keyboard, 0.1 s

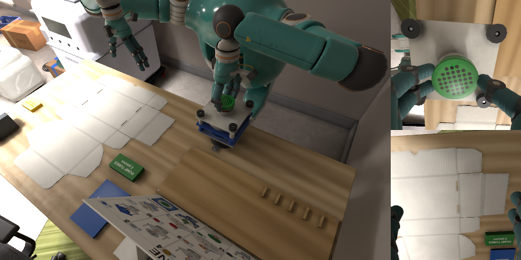R -263 449 709, 0 100 0, 83 0 -56, 126, tips 0 -75 146, 12 74 147, -12 74 147. L 57 487 519, 0 100 -1, -55 0 -83, 50, tips 0 34 145, 12 -33 146, -12 -33 146. Base. Camera 1406, -5 77 64, 100 7 0

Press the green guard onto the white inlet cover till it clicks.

L> x15
